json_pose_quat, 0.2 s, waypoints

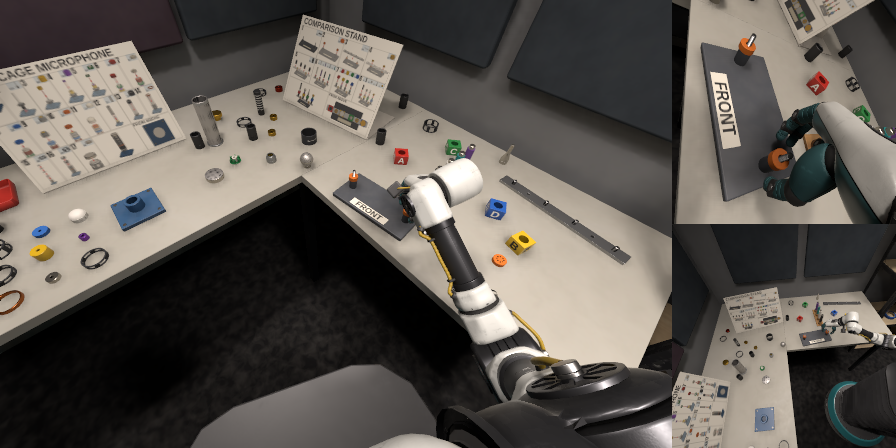R 487 -361 60, 1 -2 -100, 98 -21 2, 47, tips 15 16 125, 24 78 125, 6 78 125, -10 41 64, -21 39 59. Base. Head -18 48. Camera 98 -29 597, 58 -20 -79, -31 -95 2
{"arm": {"position": [0.487, -0.361, 0.060], "rotation": [0.011, 0.776, 0.630, 0.000], "gripper": 0.047, "thumb": [0.015, 0.016, 0.125], "index": [0.024, 0.078, 0.125], "middle": [0.006, 0.078, 0.125], "ring": [-0.010, 0.041, 0.064], "little": [-0.021, 0.039, 0.059]}, "base": [0.000, 0.000, 0.000], "head": [-0.315, 0.839]}

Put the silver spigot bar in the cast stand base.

{"arm": {"position": [0.488, -0.360, 0.101], "gripper": 0.046, "thumb": [0.015, 0.017, 0.125], "ring": [-0.010, 0.040, 0.066], "little": [-0.021, 0.039, 0.060]}, "head": [-0.303, 0.838]}
